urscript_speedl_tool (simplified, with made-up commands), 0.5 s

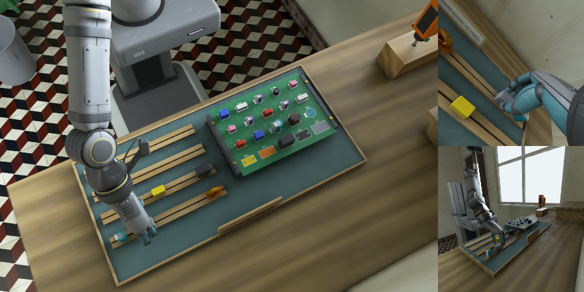R -142 750 142, 0 100 0, 45 0 -89, 17, tips 13 24 104, 20 54 105, 5 54 105. Base. Camera 796, 0 92 38, 100 -1 0

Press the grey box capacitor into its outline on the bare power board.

speedl(in_tool([0.060, -0.003, -0.058, 0.00, 0.00, 0.00]), a=5)
rq_move(255)
set_thumb([0.002, 0.021, -0.007])
set_index([-0.003, -0.007, -0.003])
set_middle([0.000, -0.007, -0.004])
set_base([0.000, 0.000, 0.000])
